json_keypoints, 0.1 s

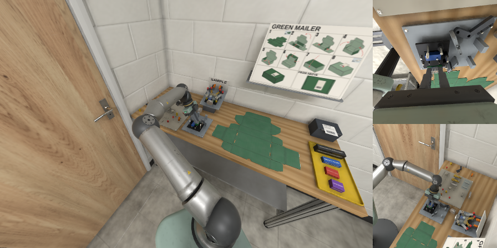R 559 -162 68, -37 -32 -87, 65 -76 0, 17. Base. Head -21 44. Camera 9 121 627, 67 -26 -69, -36 -93 0
{"arm": {"points": [603.0, -123.9, 173.3, 547.0, -148.1, 68.3, 570.7, -176.0, 68.5]}, "base": [0.0, 0.0, 0.000], "head": [-0.365, 0.766]}

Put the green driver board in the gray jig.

{"arm": {"points": [602.4, -123.8, 165.8, 551.8, -154.1, 60.8, 564.8, -169.4, 60.9]}, "head": [-0.362, 0.765]}
